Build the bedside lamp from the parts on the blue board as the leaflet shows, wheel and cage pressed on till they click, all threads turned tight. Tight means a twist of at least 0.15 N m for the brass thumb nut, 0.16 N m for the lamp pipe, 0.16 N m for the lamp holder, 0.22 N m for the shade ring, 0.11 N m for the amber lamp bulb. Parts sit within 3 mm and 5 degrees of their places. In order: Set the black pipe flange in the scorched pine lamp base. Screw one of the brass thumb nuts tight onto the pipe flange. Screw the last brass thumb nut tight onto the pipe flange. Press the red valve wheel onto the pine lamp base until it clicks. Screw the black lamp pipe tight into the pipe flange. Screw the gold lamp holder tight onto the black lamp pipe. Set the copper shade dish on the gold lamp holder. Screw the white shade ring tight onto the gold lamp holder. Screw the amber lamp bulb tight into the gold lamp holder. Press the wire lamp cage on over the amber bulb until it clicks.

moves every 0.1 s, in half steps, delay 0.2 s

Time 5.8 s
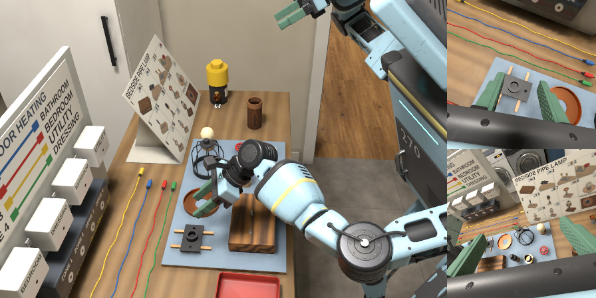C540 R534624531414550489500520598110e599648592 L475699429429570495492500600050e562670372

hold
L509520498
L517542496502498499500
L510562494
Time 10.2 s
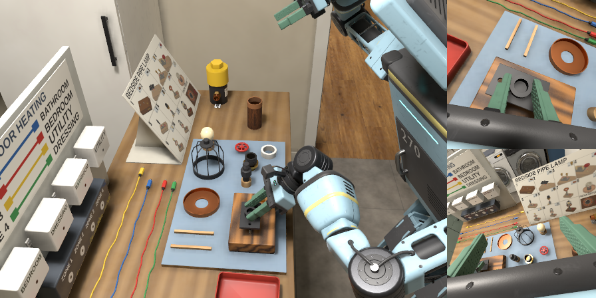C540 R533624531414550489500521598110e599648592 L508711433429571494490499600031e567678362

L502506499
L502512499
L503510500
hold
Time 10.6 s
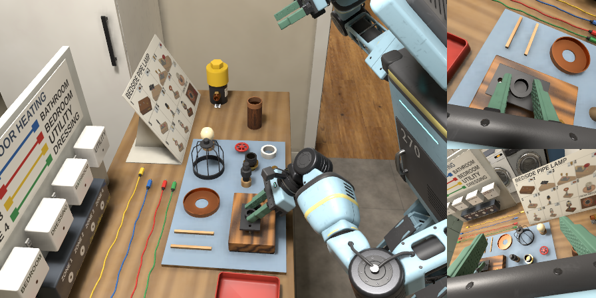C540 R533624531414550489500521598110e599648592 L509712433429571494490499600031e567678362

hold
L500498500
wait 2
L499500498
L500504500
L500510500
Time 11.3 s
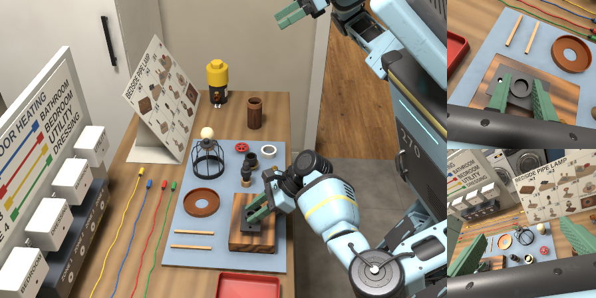C540 R533624531414550489500521598110e599648592 L509712433429571494490499600031e567679362

L500512500
L500510500
L500508500
L501508502
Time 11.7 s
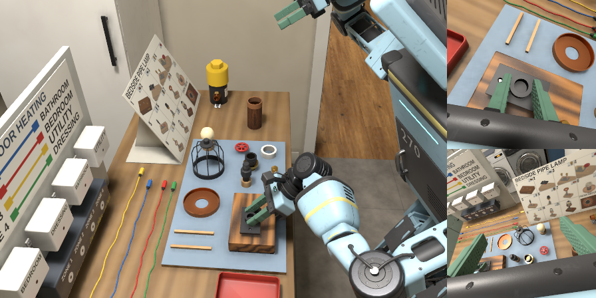C540 R533624531414550489500521598110e599648592 L509715433429571494490499600031e568680362

L501510502
L500512500
L500508500
hold
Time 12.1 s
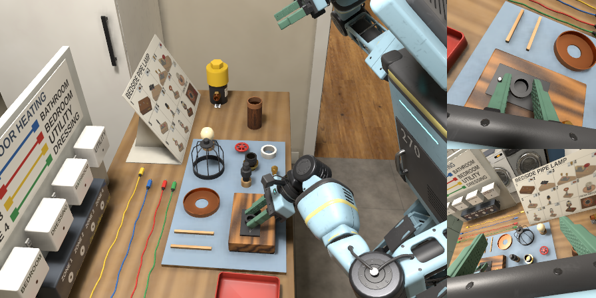C540 R533624531414550489500521598110e599648592 L509717433429571494490499600031e568681362

hold
L500500500
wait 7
R499524490505498493460 L500500500500500500510
R497552479511494485460 L503500500500500500504e494484500
R496582464519488476460 L513484502e489468496
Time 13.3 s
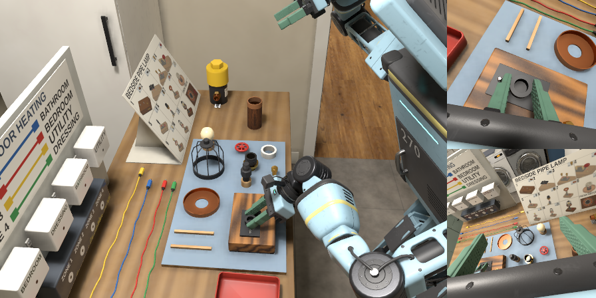C540 R533626530415552490500519598103e599647592 L509717433429570494490499600037e568681362

R496604456523486472460 L526462499e489468493
R498614452525482468461 L538440489500496500500e490454485
R497616450524480464500e515376477 L542424472499494498500e489432475
R497616450523480465500 L535418446499492498500e497412453
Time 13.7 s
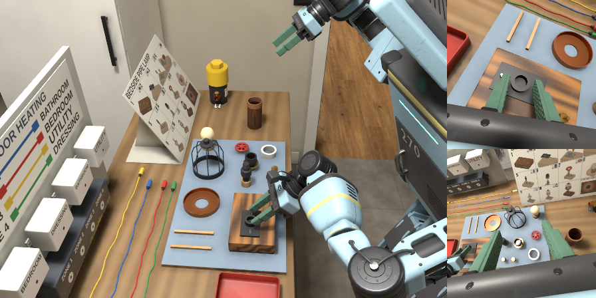C540 R533644523426567491494506600053e603640592 L513712433429570494490499599035e566676361

R497622447520478465500 L529424420500490497500e514426433
R498620446518476466500 L519426405502490499500e530448421
R500618448517474464500 L512432397500490500500e542460417
R500618450516474463500 L508438393499490498500e550464417
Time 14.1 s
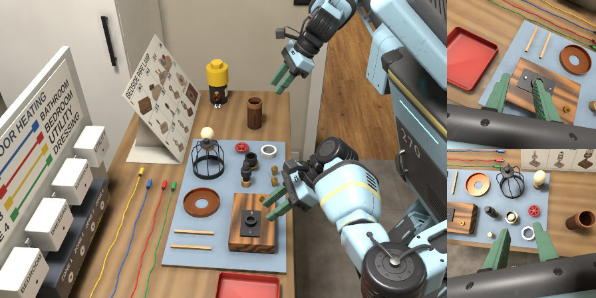C540 R532673511451587495476492597035e595609580 L520693417430571489483499599035e568658347

R500616450514474464500 L505442395499490498500e556468423
R500616450511472464500 L502452404500490500500e556474431
R499614453510472465500 L501460415500492500500
R499606459507476468500e405568447 L502472438500494500500
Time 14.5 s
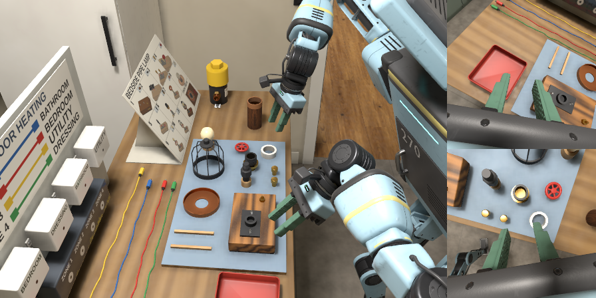C540 R533696501474597498457490590035e577603566 L522681397431571484477499597035e577653333

R500592466505478472500e423594474 L500482460
R500570482502486480500e451584492 L498492483
R501546492499492490500e476556502
R502522496e491528505
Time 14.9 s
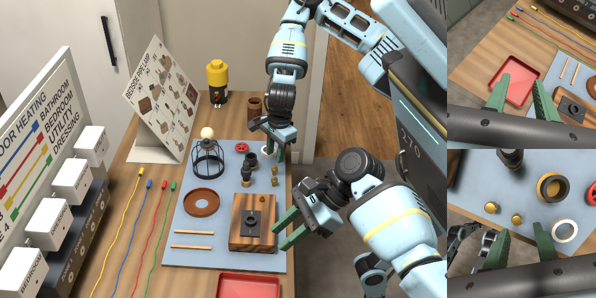C540 R533719493499600501440498580035e554620553 L522676384431571482474499596035e587649323

Re498510504
hold
hold
L500500500
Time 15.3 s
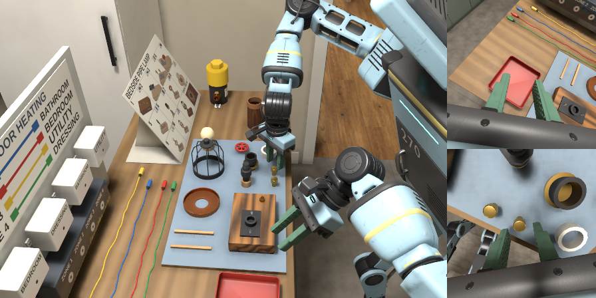C540 R533722492500600501439499579035e553624553 L522676384431571482474499596035e587649323

hold
R499506498
R499516496500500497500
R499524496
R500526497
R499518498
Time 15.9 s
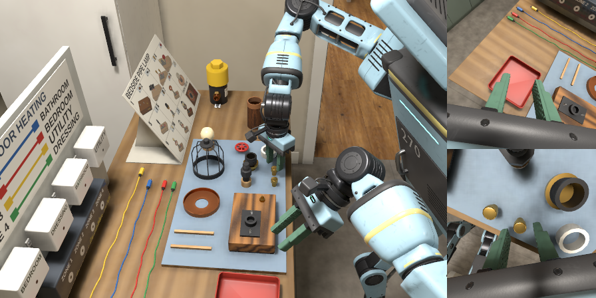C540 R533723492501600500439500579035e552625552 L522676384431571482474499596035e587649323

R500508500
hold
hold
hold
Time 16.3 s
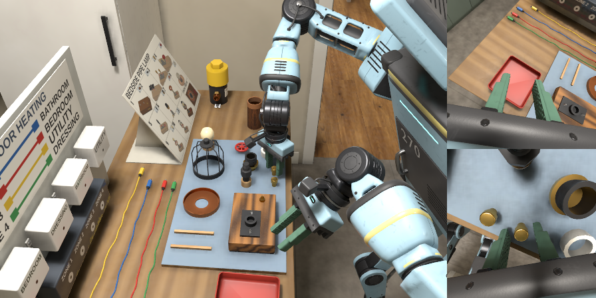C540 R532727491501600501439500579035e550627551 L522676384431571482474499596035e587649323

R500500500500500500474
hold
hold
hold
hold
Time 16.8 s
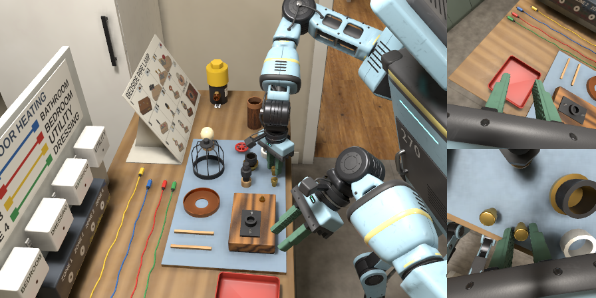C540 R533727491501600501439500579020e550627551 L522676384431571482474499596035e587649323

hold
R500488500
R501466502
R507442515
R520422538
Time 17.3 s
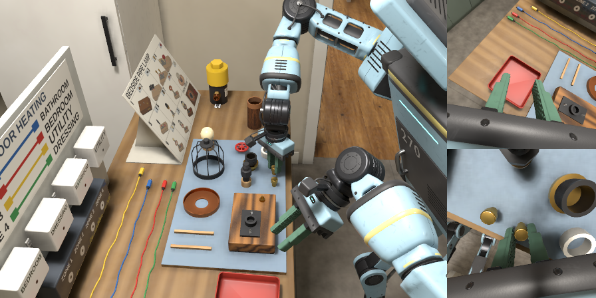C540 R533725491501600501439500579020e550626551 L522676384431571482474499596035e587649323

R531414561
R537414574500500500500
R538422572
R536432567e583522576
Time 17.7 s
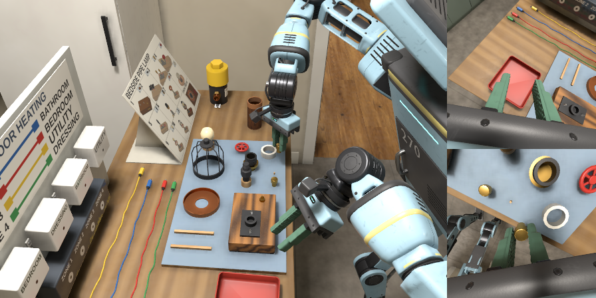C540 R537708501500600500439500579020e561619562 L522676384431571482474499596035e587649323

R528448555
R521466540
R511480522
R503492510
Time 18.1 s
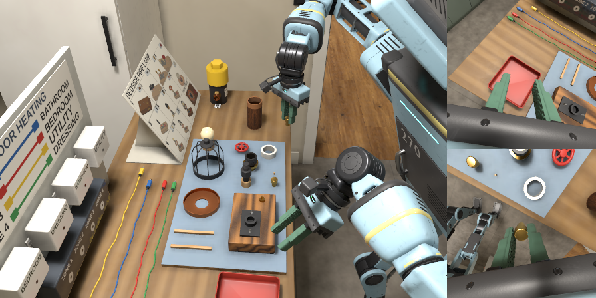C540 R544695514500600500439500579020e580623579 L522676384431571482474499596035e587649323

hold
hold
hold
R499500496490502503500
R499498493478504505500
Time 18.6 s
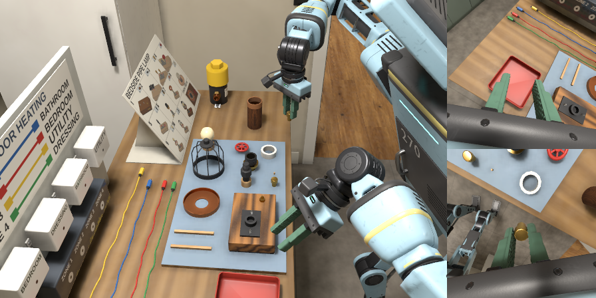C540 R545693516501600501439500579020e583625582 L522676384431571482474499596035e587649323

R499498493474506507500
R498500494471506506500
R498500491468506506500
R497498490467506507500
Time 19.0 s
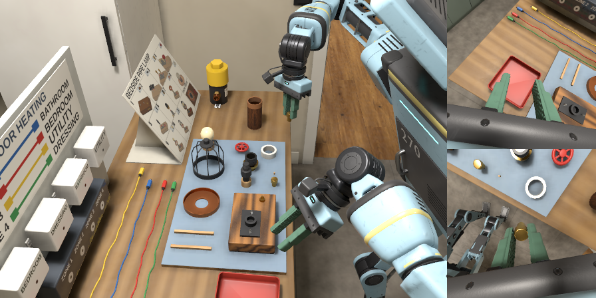C540 R545693515496599485441510580020e591636588 L522676384431571482474499596035e587649323

R495496488467506507500
R497496487467506507500
R495496485468506506500
R495496485470506505500
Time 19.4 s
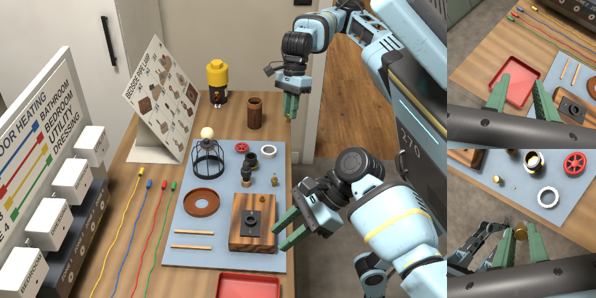C540 R544692513491593464444525579020e598648592 L522676384431571482474499596035e587649323

R494496484470504505500
R494498484473504505500
R493496482477504504500
R493496480481504503500
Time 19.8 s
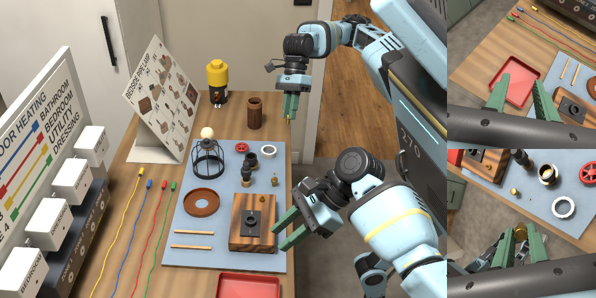C540 R543691510485581444445541573020e606662592 L522676384431571482474499596035e587649323

R493498480489502502500
R493500480493500501500
R497498487496500501500
R499500496
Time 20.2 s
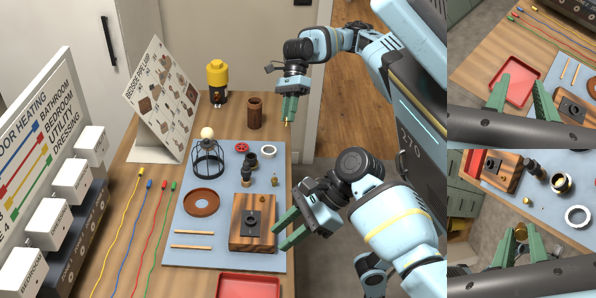C540 R541691505482573433446550568020e608666592 L522676384431571482474499596035e587649323

R500500500
hold
hold
Re499508498
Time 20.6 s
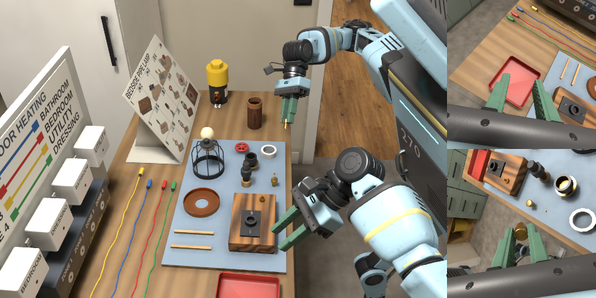C540 R541691504482571432446551567020e607665592 L522676384431571482474499596035e587649323

Re498522494
Re498536491
Re495542488
Re494550484
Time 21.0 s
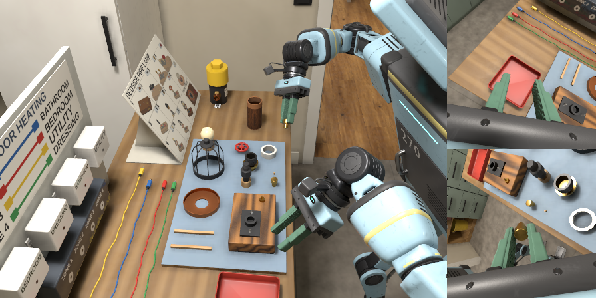C540 R541691504482571432446550567020e607669591 L522675384431570482474499596035e587649323

Re492552481
R500500497e492554478
R500502497499500498500e490552477
Re493530485
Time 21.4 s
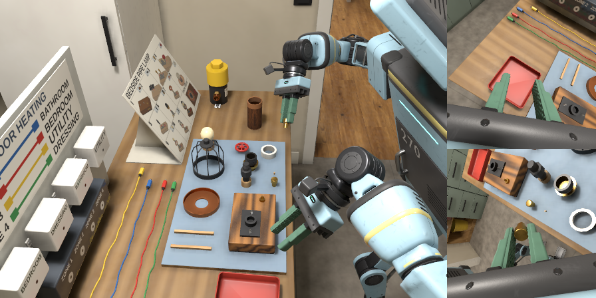C540 R541691504482571432446550567020e606681587 L522676384432571482474499596035e587649323

hold
hold
hold
hold
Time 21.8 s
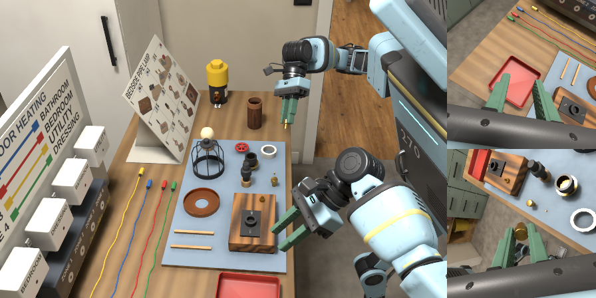C540 R541691504482571432446551567020e605685585 L522676384431571482474499596035e587649323

R494500484
R487500466
R482502452503500500500e451472498
R479504444504500499500e435502479
R475504434504500499500e420536453
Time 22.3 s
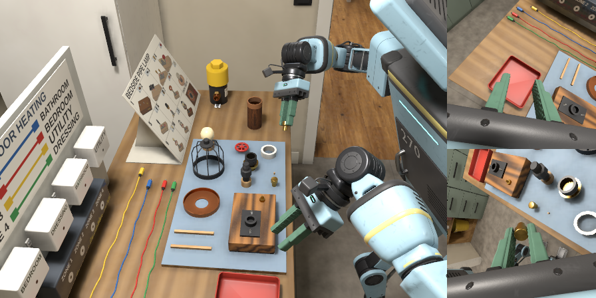C540 R540691500482571432446551567020e601682586 L522676384431571482474499596035e587649323

R472506424504498499500e412538441
R469506418510498499500
R468510414514498498500
R467510410519496497500
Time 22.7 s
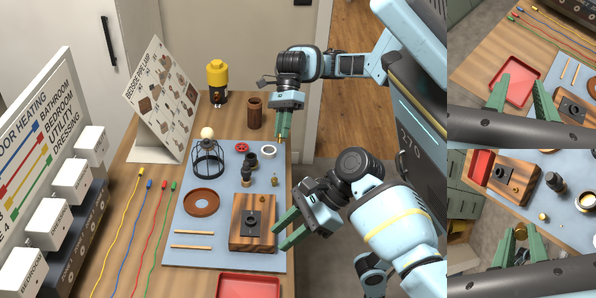C540 R533692484484575435446548569020e579687573 L522675384431570482474499596035e587649323

R466512408523496496500
R467516410526496496500
R467518412527496495500
R468518417530494495500
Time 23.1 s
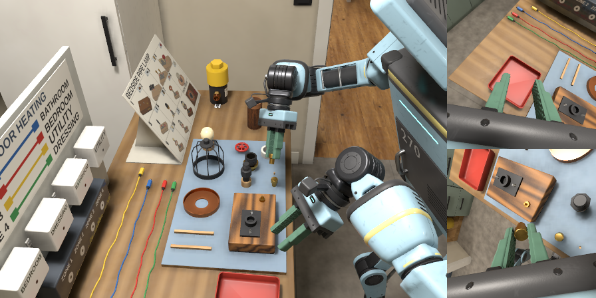C540 R526695464487584447446539574020e558689550 L522676384431571482474499596035e587649323

R472520421530494495500
R474522427530494495500e454456403
R475524434530494495500e459442412
R477524443530496495500e468442417
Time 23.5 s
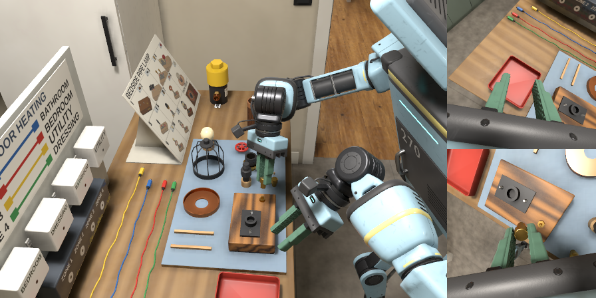C540 R519700446493594467444523579020e545682526 L522676384431571482474499596035e587649323

R480524449527496495500e476446420
R481522453523496496500e486456425
R483522459519496497500
R487520466514496498500
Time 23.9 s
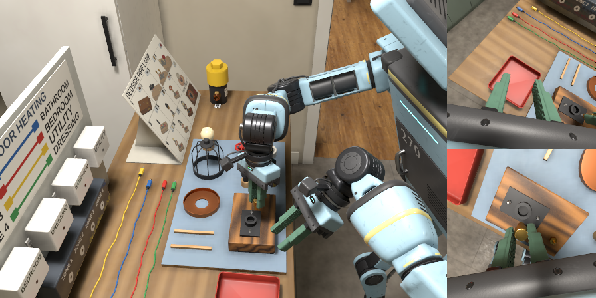C540 R514705434498599489441508581020e539671508 L522676384431571482474499596035e587649323

R491516474511498498500
R493514482
R495512488
R499508496500500500500
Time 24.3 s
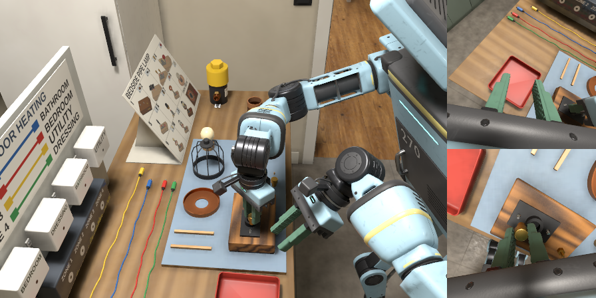C540 R511709427500600500440500580020e540668496 L522676384431571482474499596035e587649323

hold
hold
hold
R499504498
R497508500
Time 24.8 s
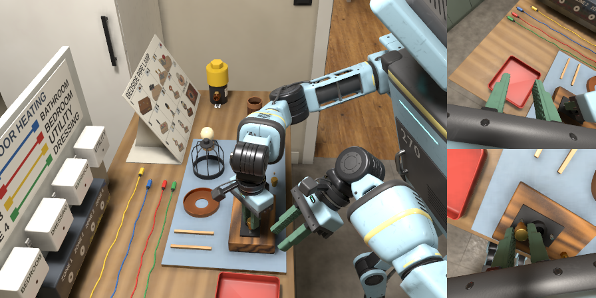C540 R511711426500600500440500580020e540669496 L522676384431571482474499596035e587649323

R497510500
R499510498
R502512499
R500512500
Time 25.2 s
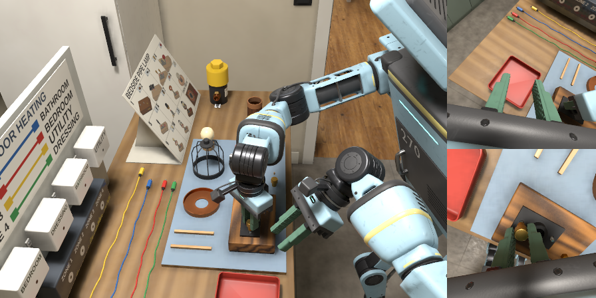C540 R510713426500600500440500580020e540669495 L522676384431571482474499596035e587649323

R500512500
hold
hold
R500504500500532500500
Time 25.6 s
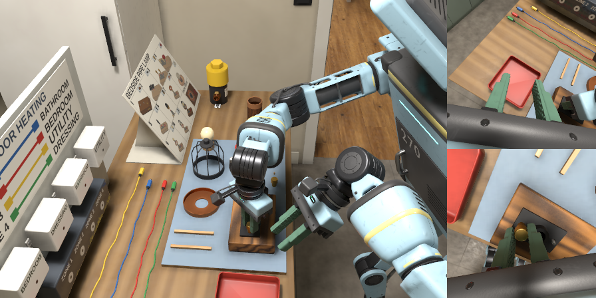C540 R510715426500600500440500580020e540670496 L522676384431571482474499596035e587649323

R500502500500566500500
R502502499500590500500
R502502499501604502500
R500502500500612500500
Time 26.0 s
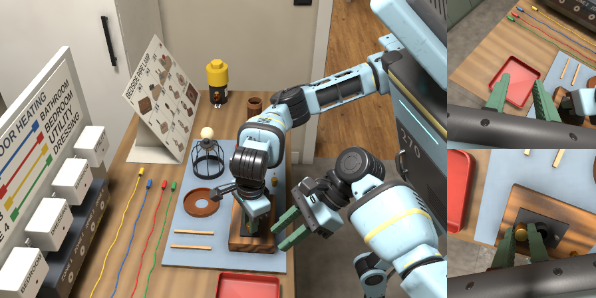C540 R510715426500600500468500595020e541672495 L522676384431571482474499596035e587649323

R500502500500612500500
R500502500501612502500
R500502500501612502500
R502502499500610500500
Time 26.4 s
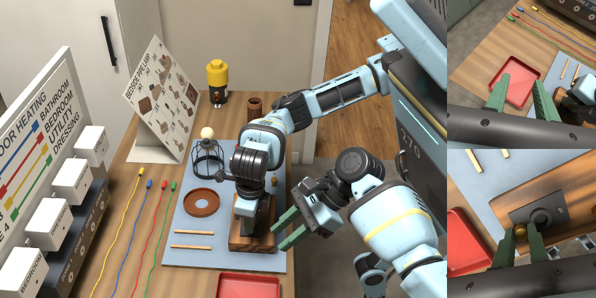C540 R510715426500600500549500587020e543676493 L522676384431571482474499596035e587649323

R502502499500610500500e508514493
R502502499500610500500
R503502500500610500500
R503504500500612500500
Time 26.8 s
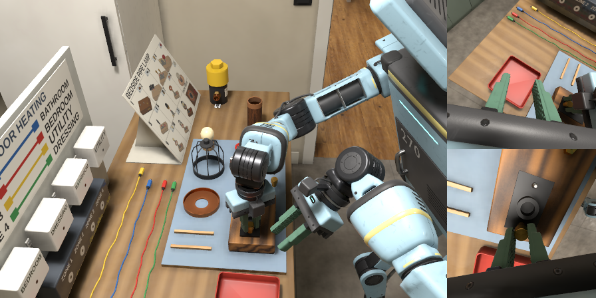C540 R510715426500600500598500522020e544679491 L522676384431571482474499596035e587649323

R503504500500612500500
R503504500500610500500
R503504500500610500500
R503504500502610499500
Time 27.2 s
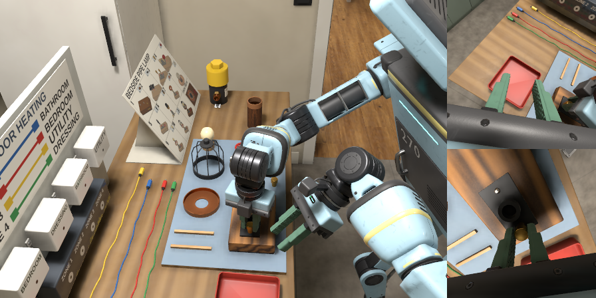C540 R510715426500600500581500442020e547684488 L522676384431571482474499596035e587649323

R504504499502610499500e514516485
R504504499500610500500e508508493
R504504499500610500500e503504497
R504504499502610499500e502502499
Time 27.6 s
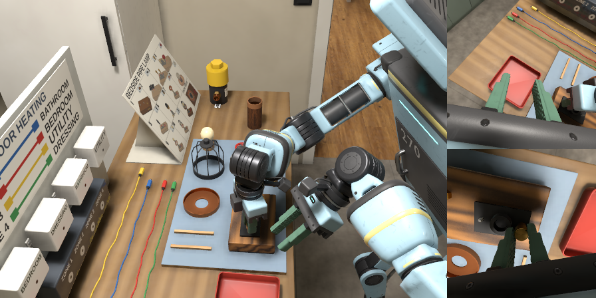C540 R510715426500600500521500402020e550687486 L522676384431571482474499596035e587649323

R504504499502610499500e502502499
R504504499500610500500e502502499
R504504499500610500500e502502499
R504504499500610500500e502502499
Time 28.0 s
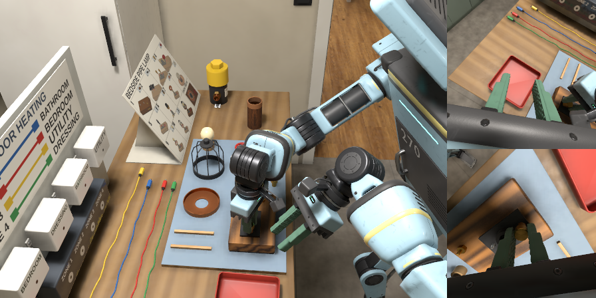C540 R510715426500600500433500425020e550687486 L522676384431571482474499596035e587649323

R504504499500602500500e500502500
R503504497500564500500
hold
R503504497500504500500
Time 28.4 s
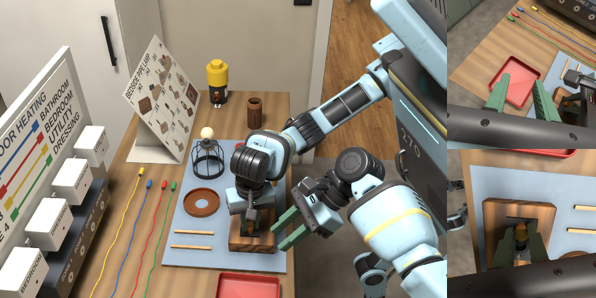C540 R510715426500600500400500493020e550687486 L522676384431571482474499596035e587649323

hold
hold
R500500500500500500500
hold
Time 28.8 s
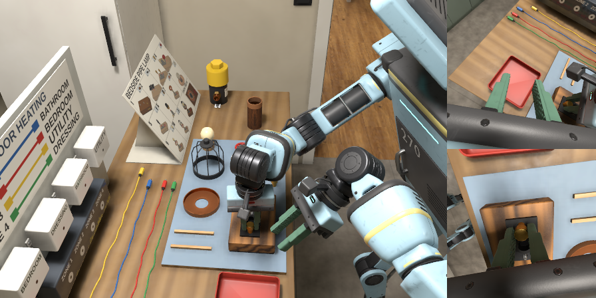C540 R510715426500600500400500498020e550687485 L522676384431571482474499596035e587649323

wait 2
R502500499500464500511e488484513
R503502497500428500500e469460532
R502502499500408500500e458438544
R498500501500396497500e466444534
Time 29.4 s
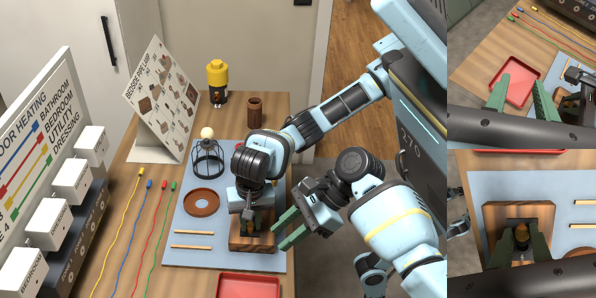C540 R510715425500600500402500480030e549686487 L522675384431570482474499596035e587649323

R500498503500390497500
R500500500499388498500
R500500500499388498500
R500500500500388500500e494478508
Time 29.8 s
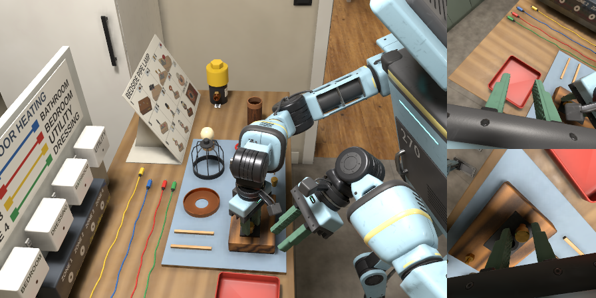C540 R511715426500600500455500411031e542675494 L522676384431571482474499596035e587649323

R500500500500390500500
R498500501499390498500
R498502501499388498500
R500500500500388500500
